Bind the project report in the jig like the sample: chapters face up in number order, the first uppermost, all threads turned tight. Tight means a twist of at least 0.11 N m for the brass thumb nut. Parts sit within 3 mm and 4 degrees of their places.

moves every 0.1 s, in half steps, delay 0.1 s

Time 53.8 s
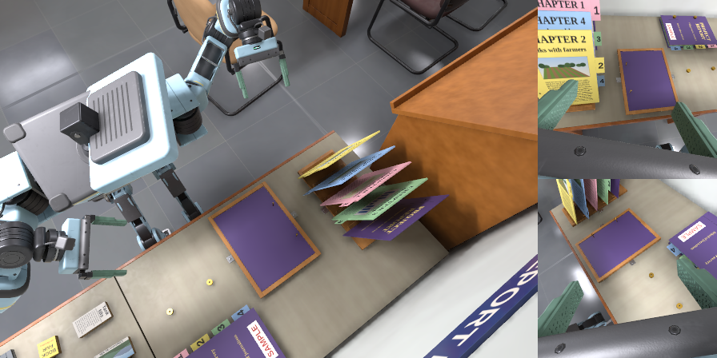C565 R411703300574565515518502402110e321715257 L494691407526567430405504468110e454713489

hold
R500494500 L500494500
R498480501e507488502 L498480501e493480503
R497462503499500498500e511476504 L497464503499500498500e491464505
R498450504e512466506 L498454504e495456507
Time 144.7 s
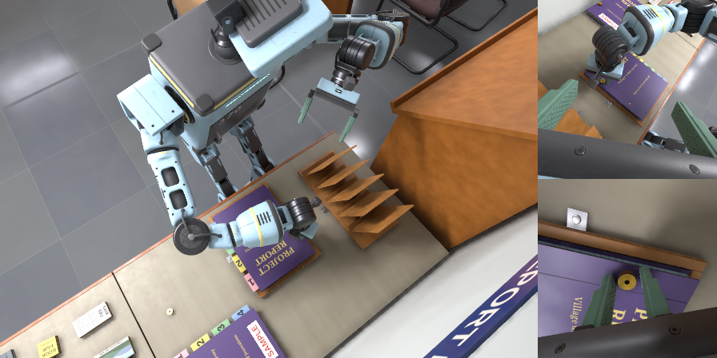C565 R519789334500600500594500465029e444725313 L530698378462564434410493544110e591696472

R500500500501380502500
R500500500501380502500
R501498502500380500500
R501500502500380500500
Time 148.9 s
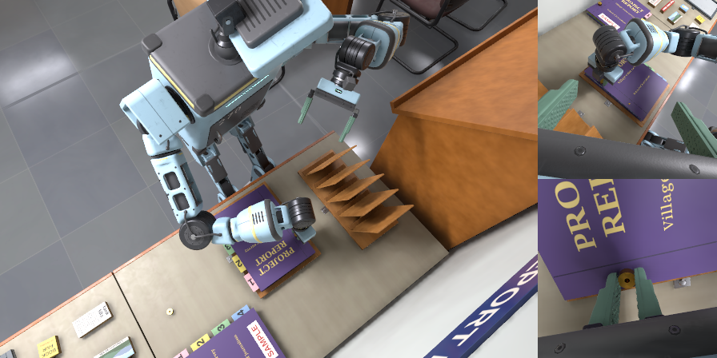C565 R519788334500600500442500581018e443747324 L530698378462564434410493544110e591697472

R499500498500450500511
R496500498500404500500
R499500498500386500500
R500500500500382500500
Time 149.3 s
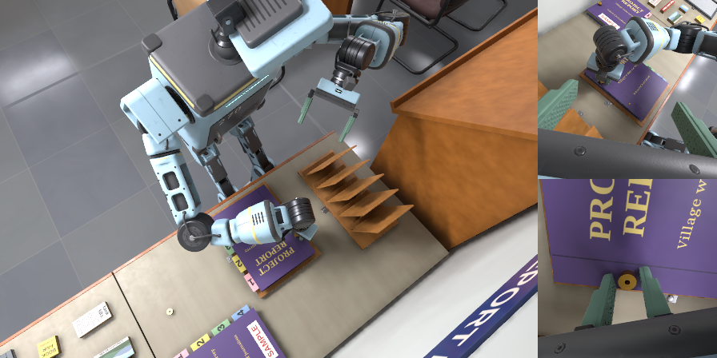C565 R519789334500600500412500547029e443744322 L530698378462564434410493544110e591696472

R500500500500382500500
R501500502500382500500
R501500502500382500500
R500498500500382500500
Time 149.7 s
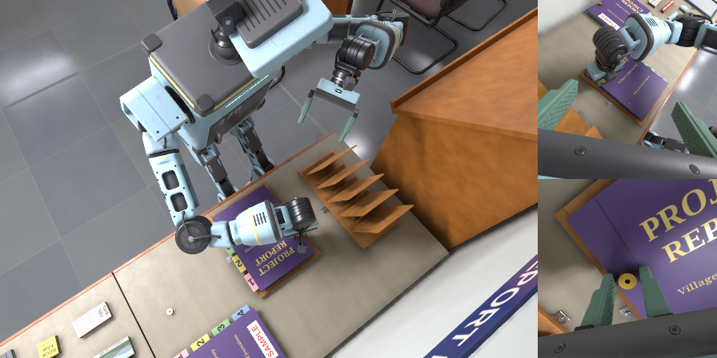C565 R519789334500600500408500461029e443738318 L530698378462564434410493544110e591696472

R499498498500382500500
R500500500501382502500
R500500500501380502500
R503500500500380500500
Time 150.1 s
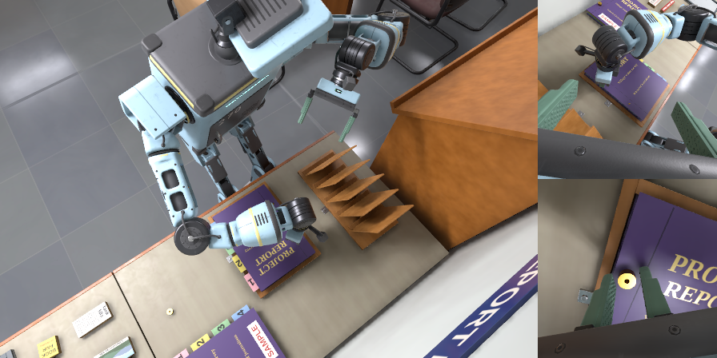C565 R519789334499600500472500404029e443733316 L530698378462564434410493544110e591696472

R500500500500382500500
R500500500502382499500
R500500500502382499500
R500500500500382500500
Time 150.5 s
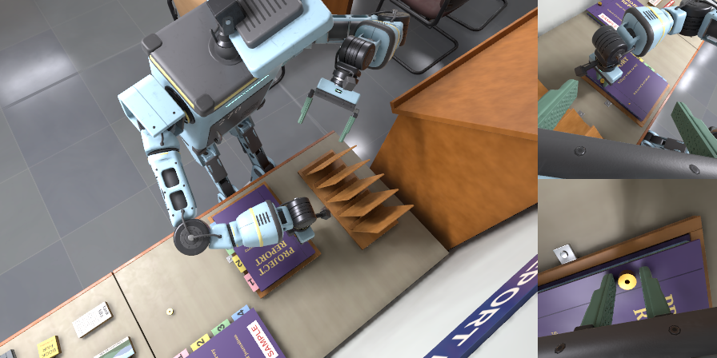C565 R519789334500600500557500418029e444728314 L530698378462564434410493544110e591696472

R500498500500382500500
R500498500500382500500
R500500500500382500500
R501500502500380500500
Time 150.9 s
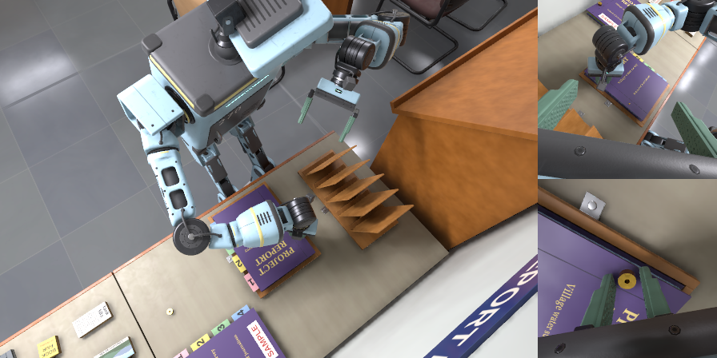C565 R519789334500600500600500493029e444724312 L530698378462564434410493544110e591696472

R500500500500380500500
R500500500500392500487
R500500500500470500500
R500500500500560500500
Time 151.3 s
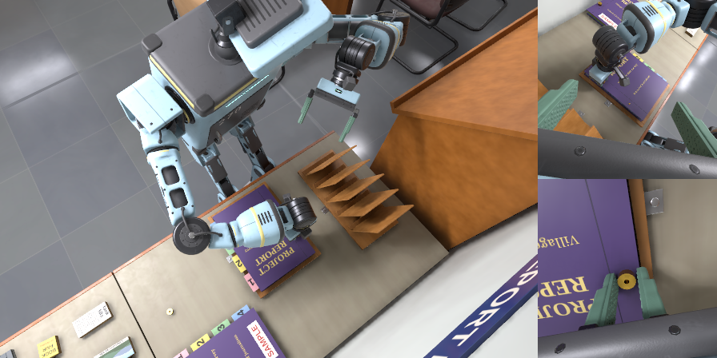C565 R518789334500600500576500565018e445721312 L530698378462564434410493544110e591696472

R500500500500606500500
R500500500500616500500
R500500500500616500497
R500500500500616500500
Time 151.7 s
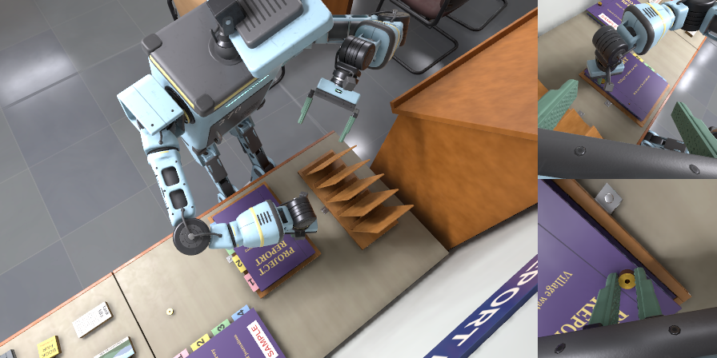C565 R519789334500600500600500495018e445724312 L531698378462564434410493544110e591696472

R500500500500618500500
R500500500500616500500
R500500500500616500500e498512504
R500500500500616500500
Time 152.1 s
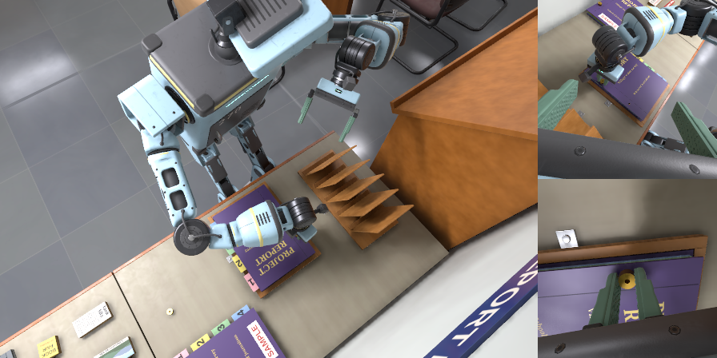C565 R519789334500600500560500420018e444728314 L530698378462564434410493544110e591696472

R500500500500616500500
R500500500500616500500
R500500500499616498500
R500500500499616498500
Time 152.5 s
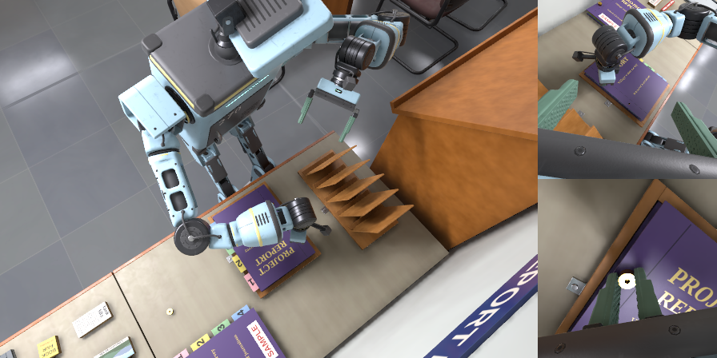C565 R519789334500600500478500403018e444731315 L531698378462564434410493544110e591696472

R500500500500616500500
R500500500500612500500
R500500500500588500500
R500500500500558500500
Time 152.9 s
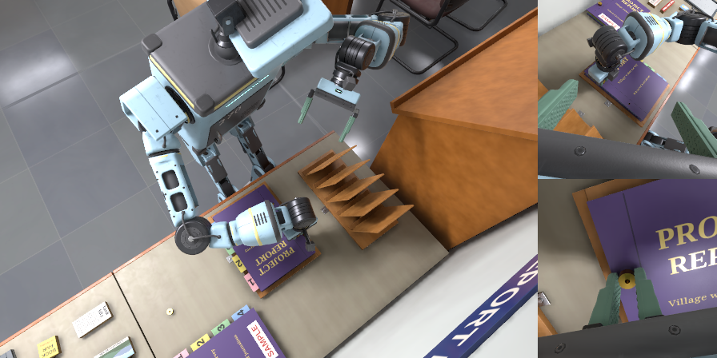C565 R519789334500600500413500451018e443736317 L531698378462564434410493544110e591696472

R500500500500542500500
R500500500500492500500
hold
hold
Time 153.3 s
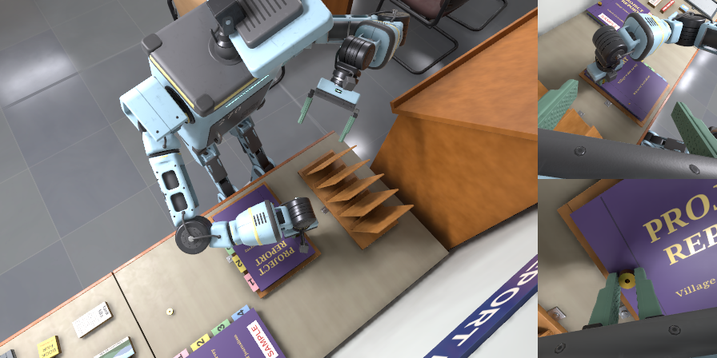C565 R519789334500600500408500462018e443738318 L530698378462564434410493544110e591696472

hold
hold
R500500500500510500494
R500500500500522500500
R500500500500526500500
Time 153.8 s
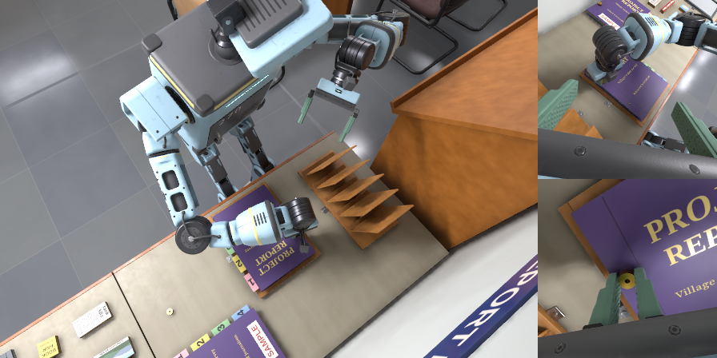C565 R519789334500600500406500466018e443738318 L530698378462564434410493544110e591696472

R500500500500524500500
R500500500500520500500
R500500500500514500500
R500500500500508500500
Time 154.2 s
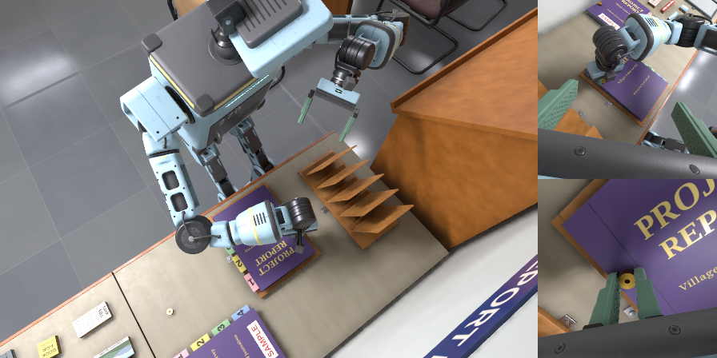C565 R519789334500600500402500481018e443739318 L530698378462564434410493544110e591696472

hold
hold
R500500500500502500515
hold
hold
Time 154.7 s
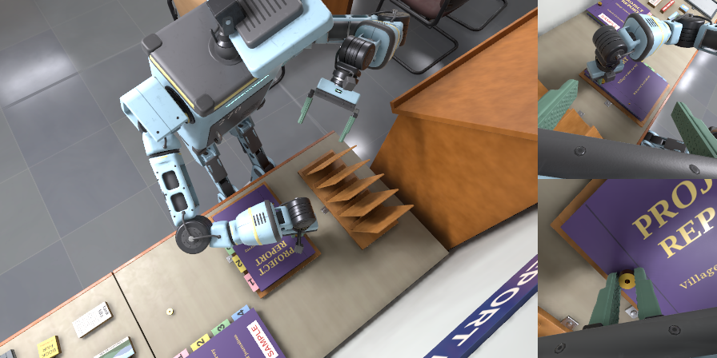C565 R519789334500600500401500483019e443739318 L530698378462564434410493544110e591696472

hold
R496488498500498500500
R488464494500496500500
R468452480500492500509
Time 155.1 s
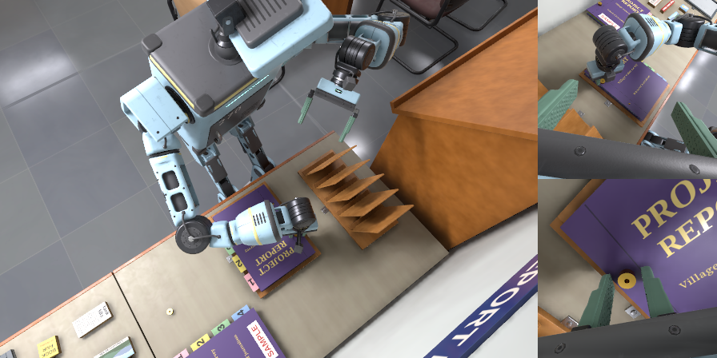C565 R518788334500600500401500483033e443739318 L531698378462564434410493544110e591697472

R439458462500482500500
R416474450500474500506
R408488443500474500500
R407496442500474500500
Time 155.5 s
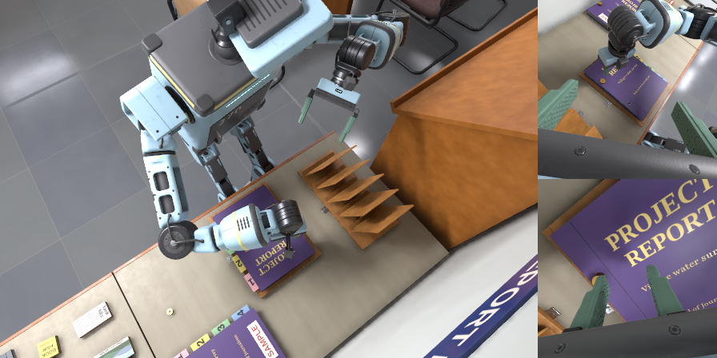C565 R506779326500600500404500471044e431734312 L531698378462564434410493544110e591697472

R406498445500474500500
R406500445500474500500
R408500443501474502500
R408500443501474502500
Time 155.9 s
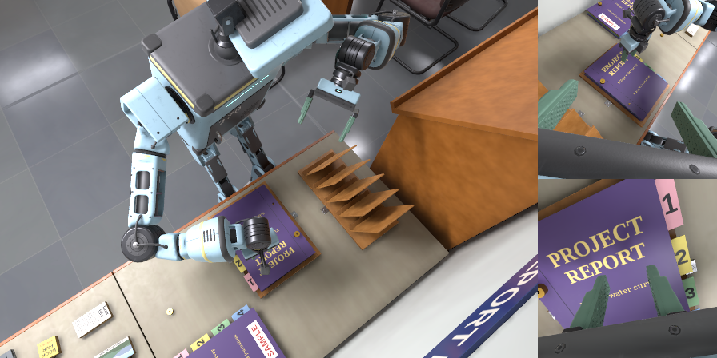C565 R486779314501600500412501453044e408728310 L531698378462564434410493544110e591697472

R408500443500474500500
R406502445498472501500
R406502445498472501500
R408500443500474500500
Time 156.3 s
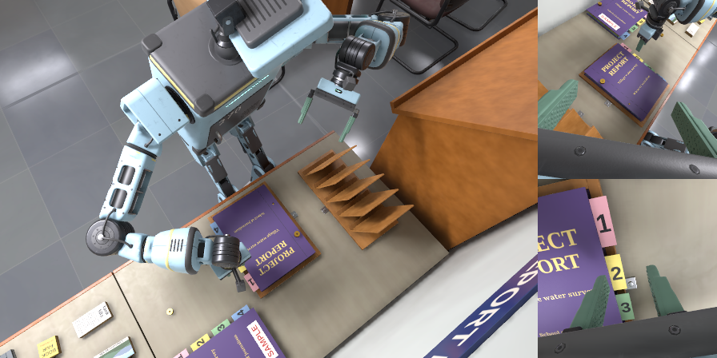C565 R466779301500600500423500436044e389721312 L530698378462564434410493544110e591697472

R408500443500474500500
R408502443500474500500
R408502443500474500500
R408506443500472500500
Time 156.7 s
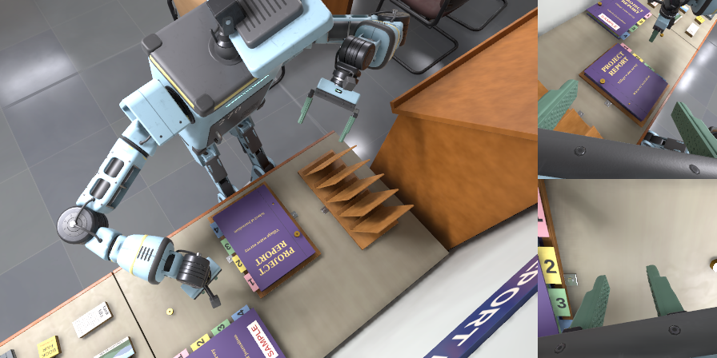C565 R446779289501600500437500422044e374712317 L530698378462564434410493544110e591697472

R408512443498472501500
R410524447498472501500
R416536450500474500500
R429540457500476500500
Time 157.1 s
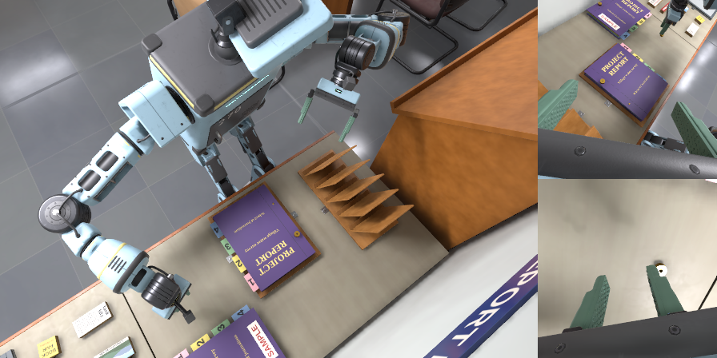C565 R426782277500600500454500411044e366705321 L530698379462564434410493544110e591696472

R449534469500482500500
R471520483498490501500
R489508493
hold
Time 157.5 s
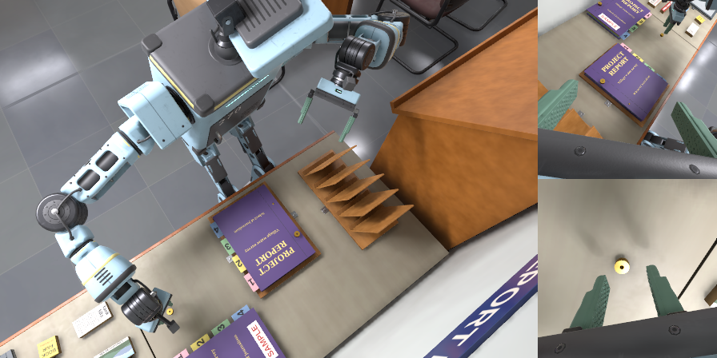C565 R414789270500600500467500406044e365705322 L530698378462564434410493544110e591697472

hold
hold
hold
R506520508500500500496
R510540512500500500489
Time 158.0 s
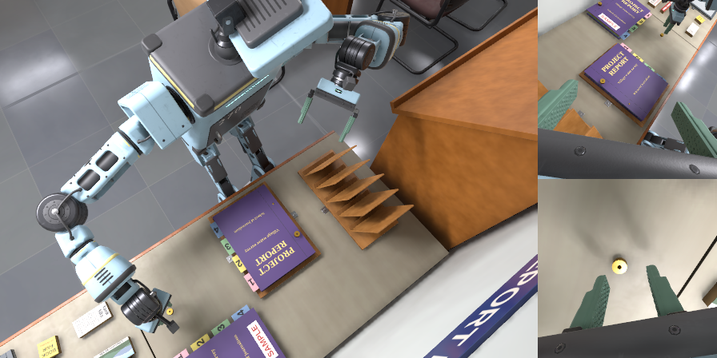C565 R414789269500600500467500406044e365705322 L530698378462564434410493544110e591696472

R509546511
R504538502
R503522500
hold
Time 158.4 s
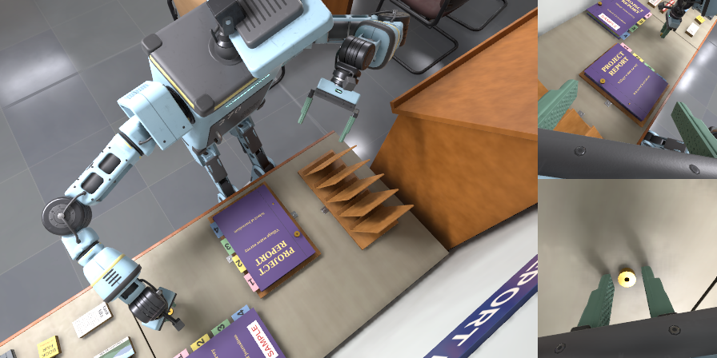C565 R415798271500600500467500406033e367709321 L530698378462564434410493544110e591696472

R498504501500500500467
hold
hold
hold
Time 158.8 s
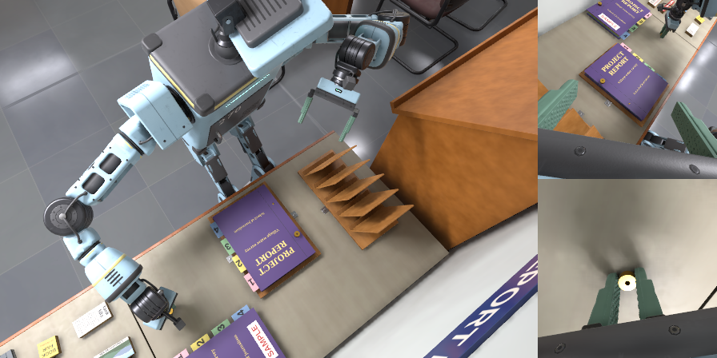C565 R416799272500600500467500406019e367709321 L531698379462564434410493544110e591696472

hold
hold
R501480502500494500500
R504456505500488500500
R512442511500472500500
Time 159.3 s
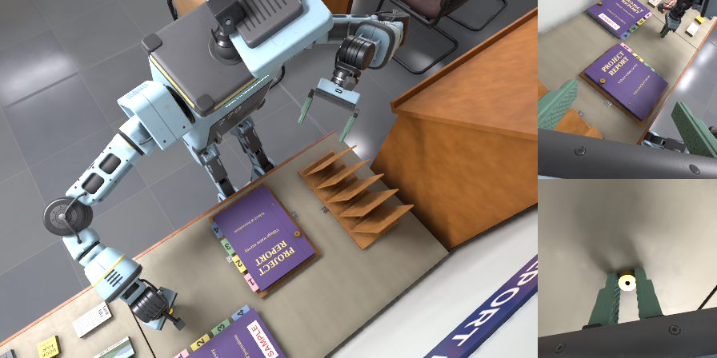C565 R416797272500600500468500405019e367708322 L531698378462564434410493544110e591697472

R519440520500454500500
R531438532500436500500
R541442541501426502500
R559464557501418502500
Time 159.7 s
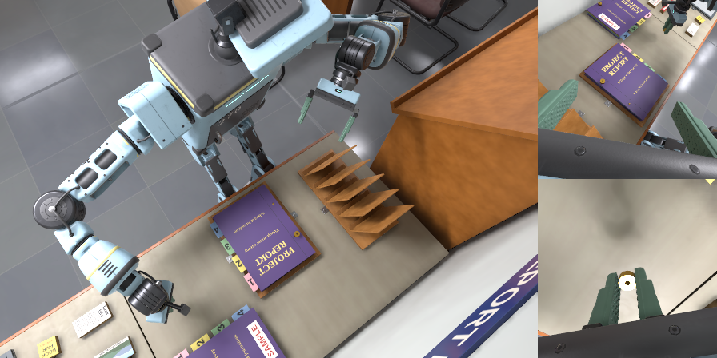C565 R420784276500600500501500400019e364703323 L530698378462564434410493544110e591696472

R574486569500414500500
R580498574500414500500
R580498574501416502500e529526479
R582500575501414502500
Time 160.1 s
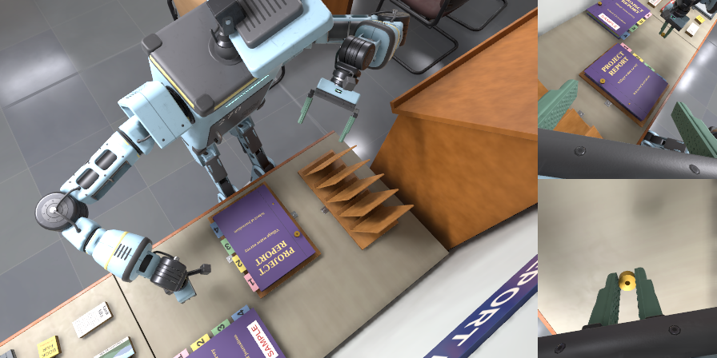C565 R435779290500600500560500420019e366705322 L530698378462564434410493544110e591696472

R582498573500414500500
R580500574500414500500
R580500574500414500500
R580500577503416500500
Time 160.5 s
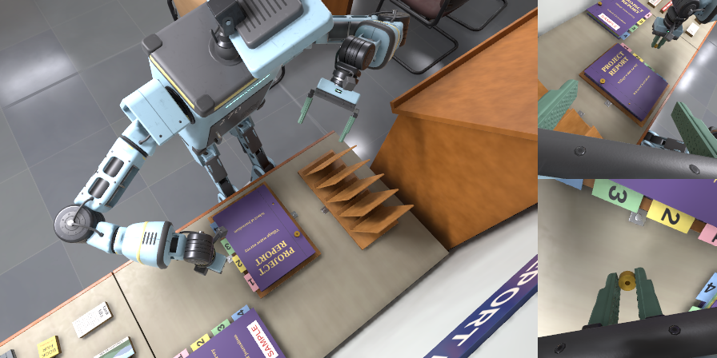C565 R452779306500600499596500473019e376713316 L530698378462564434410493544110e591697472

R579500578503416500500
R577502579500414500500
R576504580500414500500
R574504582500414500500e595530487
